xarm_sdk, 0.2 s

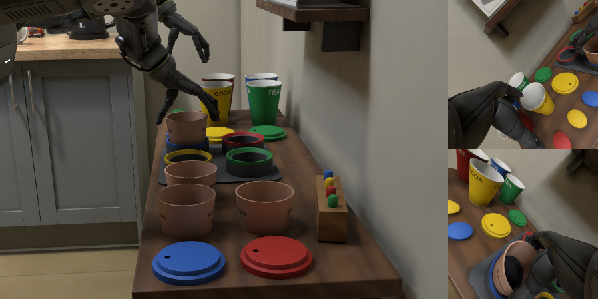R 480 66 77, -1 1 -100, 97 25 0, 81, tips 13 -21 98, 18 99 98, 3 99 100, -10 100 97, -23 94 81. L 484 334 171, 0 0 -100, -97 26 0, 81, tips 13 10 103, 18 -89 104, 3 -90 105, -11 -90 102, -24 -88 86. Base. Camera 472 -1075 370, 7 95 -30, 100 -8 -1
right.set_servo_cartesian([479.6, 66.0, 77.5, -179.8, -0.7, 104.4])
right.set_gripper_position(850)
right.move_thumb(12.7, -21.0, 97.6)
right.move_index(17.8, 99.3, 98.0)
right.move_middle(3.1, 99.0, 99.5)
right.move_ring(-10.4, 99.6, 96.7)
right.move_little(-23.4, 94.5, 80.9)
left.set_servo_cartesian([484.2, 333.7, 171.4, 180.0, 0.0, -104.9])
left.set_gripper_position(850)
left.move_thumb(12.7, 10.4, 103.3)
left.move_index(17.7, -89.0, 104.2)
left.move_middle(3.3, -89.5, 105.2)
left.move_ring(-10.5, -90.1, 102.1)
left.move_little(-23.7, -87.9, 85.7)
base.move(0.0, 0.0, 0.0)

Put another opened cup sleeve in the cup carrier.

right.set_servo_cartesian([479.6, 66.2, 80.7, -179.8, -0.7, 104.4])
right.move_thumb(12.5, -20.1, 97.6)
right.move_index(17.9, 98.9, 98.2)
right.move_middle(3.2, 99.7, 100.0)
right.move_ring(-10.3, 99.2, 96.4)
right.move_little(-24.1, 96.7, 78.6)
left.set_servo_cartesian([484.2, 333.7, 171.4, 180.0, 0.1, -104.9])
base.move(0.0, 0.1, 0.0)
